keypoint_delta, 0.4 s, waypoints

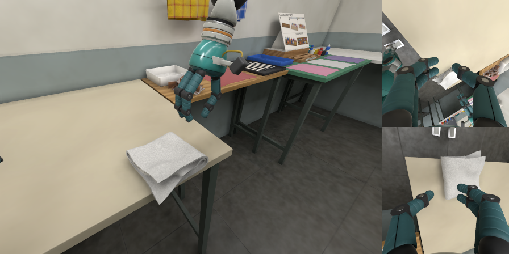R 13 175 316, -24 95 -19, -73 -30 -62, 45, tips 0 -31 145, 12 30 147, -12 31 147. L -258 155 119, 17 88 45, -21 -41 89, 25, tips 0 22 146, 12 -21 147, -12 -20 147. Base. Head -34 34. Camera 1060, 0 57 82, 100 0 0

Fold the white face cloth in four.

R476569481503502501499499492t500499500i500501500m500500500 L500500500499499504501502496t500499500i500500500m500500500 B500500500
